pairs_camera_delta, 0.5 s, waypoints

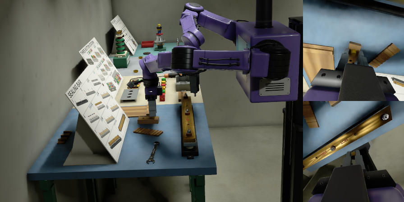R 180 -49 1741, 7 95 31, 39 -31 87, 14. L 6 48 1805, 6 95 31, -6 32 -95, 30. Base. Camera 655, -6 -95 -31

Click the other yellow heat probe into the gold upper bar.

R: position x=+0 y=+0 z=-1 rotation rx=+0.1 ry=+0.2 rz=+0.1 grip=-5 | L: position x=+1 y=+9 z=+3 rotation rx=-0.4 ry=-0.4 rz=-0.4 | base forward=+0 left=+0 turn_left=+0.0
